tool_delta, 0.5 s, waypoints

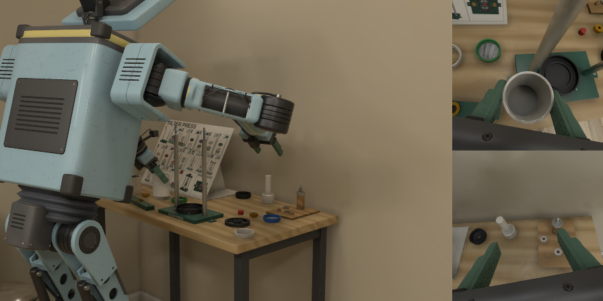R 147 347 2081, 44 68 58, 80 0 -60, 80. L -226 446 2097, 56 79 26, 42 -1 -91, 59. Base. Camera 570, 0 16 99, 100 0 0

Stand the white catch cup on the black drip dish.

R500501500 L506591520520501474490 B500500500
